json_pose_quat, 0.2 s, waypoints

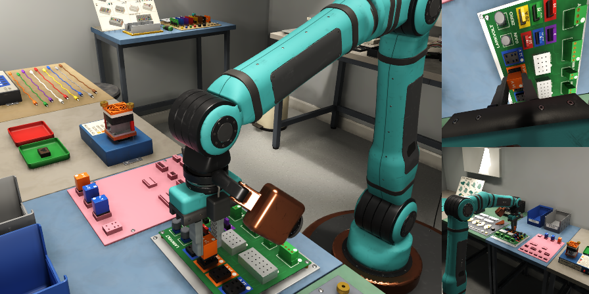R 673 228 54, 0 0 -100, -97 -26 0, 27. Camera 838 751 512, -30 -84 -45, -94 34 0
{"arm": {"position": [0.673, 0.228, 0.054], "rotation": [0.002, 0.794, -0.608, 0.001], "gripper": 0.027}}

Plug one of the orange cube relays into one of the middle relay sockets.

{"arm": {"position": [0.672, 0.228, 0.052], "rotation": [0.001, 0.794, -0.608, 0.001], "gripper": 0.000}}
